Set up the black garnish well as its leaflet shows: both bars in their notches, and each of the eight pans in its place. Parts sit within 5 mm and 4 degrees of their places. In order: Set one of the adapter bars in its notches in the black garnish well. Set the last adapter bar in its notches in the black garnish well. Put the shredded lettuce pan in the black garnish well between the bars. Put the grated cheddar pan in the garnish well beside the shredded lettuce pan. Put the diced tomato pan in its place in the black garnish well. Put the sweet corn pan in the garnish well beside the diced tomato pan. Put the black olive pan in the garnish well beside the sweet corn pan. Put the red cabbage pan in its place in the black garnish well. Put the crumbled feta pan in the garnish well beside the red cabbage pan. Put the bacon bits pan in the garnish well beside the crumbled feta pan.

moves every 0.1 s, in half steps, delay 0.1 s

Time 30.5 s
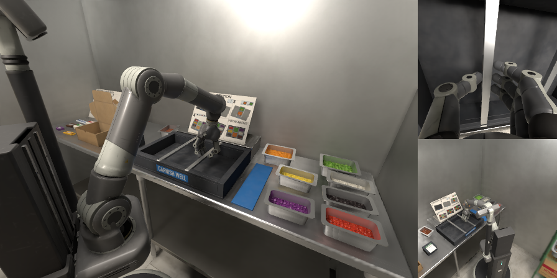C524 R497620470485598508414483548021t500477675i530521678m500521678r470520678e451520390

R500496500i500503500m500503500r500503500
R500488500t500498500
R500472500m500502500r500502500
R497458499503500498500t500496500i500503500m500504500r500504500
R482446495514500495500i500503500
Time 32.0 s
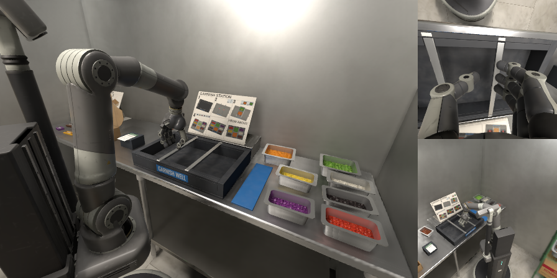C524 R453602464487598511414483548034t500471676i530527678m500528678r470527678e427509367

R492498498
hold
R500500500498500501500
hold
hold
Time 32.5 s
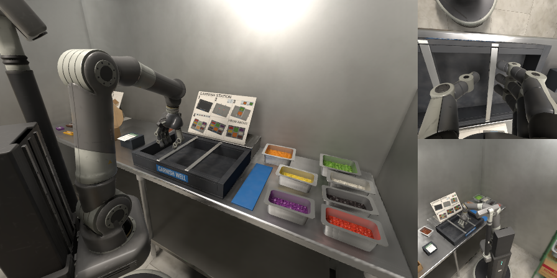C524 R451602463485598509414482549034t500471676i530527678m500528678r470527678e427509368

B500500496
B500500486
B500500474
B500500463
R502500499 B500500453
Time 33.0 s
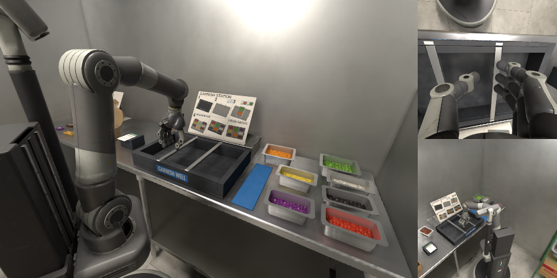C524 R457602461485598509417483553034t500471676i530527678m500528678r470527678e429509366

B500500444
R503500498 B500500436
B500500431
B500500427
B500500424
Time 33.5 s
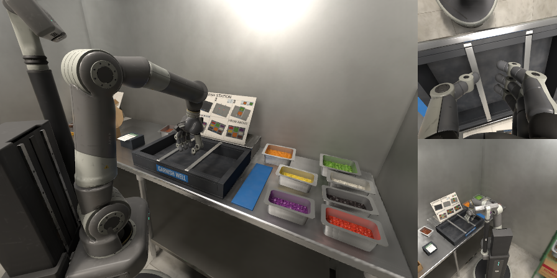C524 R486602444488598513434483573034t500471676i530527678m500528678r470527678e433509361

B500500423
B500500425
B500500428
B500500432
B500500439
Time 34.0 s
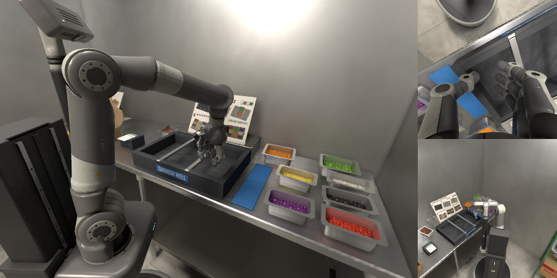C524 R508602421492598516455482588034t500471676i530527678m500528678r470527678e435509353

B500500447
B500500457
B500500467
R499500503 B500500478
B500500490
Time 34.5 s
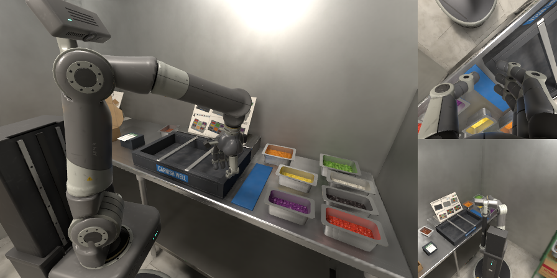C524 R519602403495598517471482594034t500471676i530527678m500528678r470527678e436509349

B503500498
R498500501 B510500500
B520500501
B529500501
B538500500
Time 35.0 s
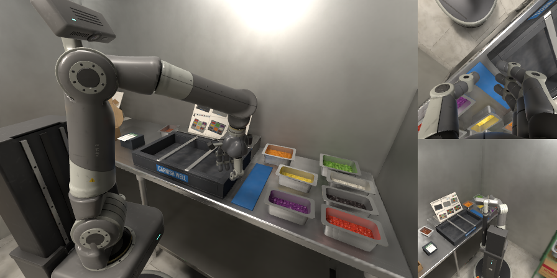C524 R525602400495598517471483594034t500471676i530527678m500528678r470527678e444509347

B545500500
B551500501
B557500501
B562500500
B566500500
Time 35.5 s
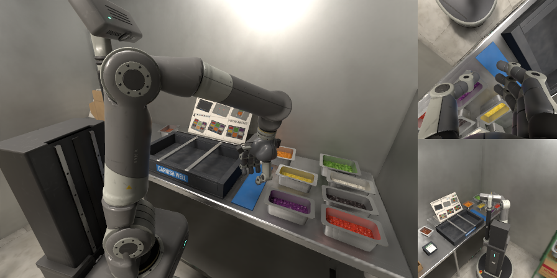C524 R555602392495598517471483594034t500471676i530527678m500528678r470527678e472509339

B568500500
B568500500
B567500500
B565500500
B562500500
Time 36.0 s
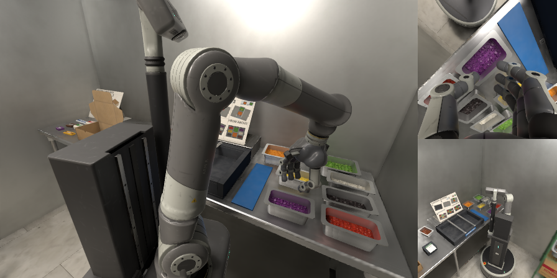C524 R587602384495598517471482594034t500471676i530527678m500528678r470527678e508509330

B557500501
B552500501
B545500500
B537500500
B529500500
